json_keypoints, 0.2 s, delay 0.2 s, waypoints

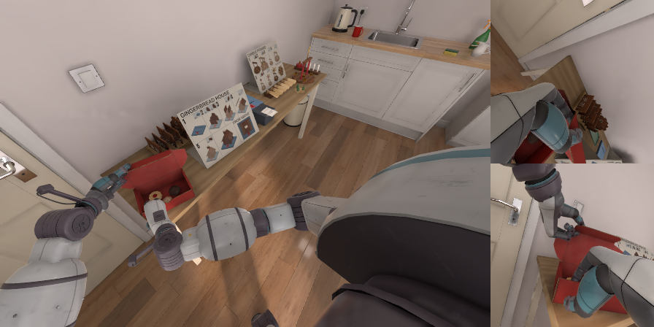R 611 68 832, 57 18 -80, 81 -28 51, 13, tips 21 35 153, 23 82 155, 9 55 93. L 737 66 982, 47 -89 0, -58 -30 76, 3, tips 28 -40 151, 24 -74 152, 9 -54 84. Base. Camera 135 -45 1508, 53 -38 -76, -58 -81 0
{"right": {"points": [542.2, 46.5, 928.0, 597.1, 72.6, 823.2, 624.2, 63.2, 840.4], "thumb": [21.1, 34.7, 153.0], "index": [22.8, 82.4, 154.9], "middle": [8.9, 54.8, 93.2]}, "left": {"points": [681.1, 172.2, 981.4, 730.3, 62.5, 990.7, 743.7, 69.5, 973.0], "thumb": [28.0, -40.1, 151.5], "index": [24.3, -73.5, 152.3], "middle": [8.6, -53.8, 83.8]}, "base": [0.0, 0.0, 0.000]}

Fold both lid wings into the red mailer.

{"right": {"points": [542.1, 46.9, 928.2, 597.0, 72.6, 823.4, 623.9, 63.2, 840.4], "thumb": [21.2, 34.6, 153.1], "index": [22.9, 81.0, 154.2], "middle": [8.9, 54.7, 93.3]}, "left": {"points": [675.4, 168.8, 961.3, 728.0, 61.1, 972.8, 742.9, 69.2, 962.2], "thumb": [22.1, -46.1, 150.3], "index": [24.2, -71.2, 151.9], "middle": [8.6, -53.7, 88.6]}, "base": [-0.1, 0.5, 0.000]}
